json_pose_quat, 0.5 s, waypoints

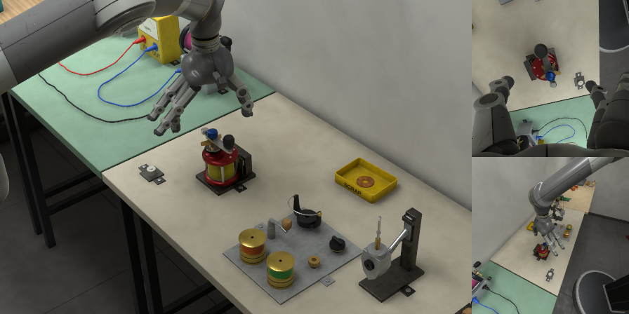R 647 -178 190, 0 0 -100, -77 64 0, 143, tips 0 -84 177, 30 124 157, 0 82 179, -30 124 157. Camera -539 -1030 1159, 67 45 -60, 53 -85 -4
{"arm": {"position": [0.647, -0.178, 0.190], "rotation": [0.001, -0.424, 0.905, 0.000], "gripper": 0.143, "thumb": [0.000, -0.084, 0.177], "index": [0.030, 0.124, 0.157], "middle": [0.000, 0.082, 0.179], "ring": [-0.030, 0.124, 0.157]}}

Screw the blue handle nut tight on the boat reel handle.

{"arm": {"position": [0.646, -0.179, 0.201], "rotation": [0.000, -0.801, 0.598, 0.000], "gripper": 0.109, "thumb": [0.000, -0.070, 0.176], "index": [0.030, 0.125, 0.157], "middle": [0.000, 0.060, 0.178]}}
